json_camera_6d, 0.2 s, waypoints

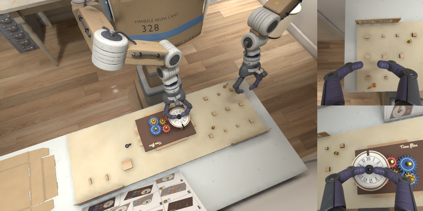R 90 53 798, 24 80 55, -97 25 7, 16, tips 0 -18 130, 0 14 131. L 394 -63 810, 17 77 62, -94 32 -14, 30, tips 0 24 130, 0 -23 131. Base. Camera 1651, -2 -44 -90
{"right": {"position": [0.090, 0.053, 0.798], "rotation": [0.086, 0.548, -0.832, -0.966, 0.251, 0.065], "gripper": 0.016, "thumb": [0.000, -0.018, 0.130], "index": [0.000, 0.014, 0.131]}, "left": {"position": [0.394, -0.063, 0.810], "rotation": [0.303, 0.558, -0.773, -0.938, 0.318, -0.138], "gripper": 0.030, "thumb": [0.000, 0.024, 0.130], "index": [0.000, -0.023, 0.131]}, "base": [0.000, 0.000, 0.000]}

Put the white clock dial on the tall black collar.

{"right": {"position": [0.090, 0.056, 0.804], "rotation": [0.094, 0.547, -0.832, -0.964, 0.258, 0.061], "gripper": 0.001, "thumb": [0.000, -0.015, 0.128], "index": [0.000, 0.008, 0.127]}, "left": {"position": [0.394, -0.063, 0.810], "rotation": [0.302, 0.558, -0.773, -0.938, 0.319, -0.137], "gripper": 0.030, "thumb": [0.000, 0.024, 0.130], "index": [0.000, -0.023, 0.131]}, "base": [0.000, 0.000, 0.000]}
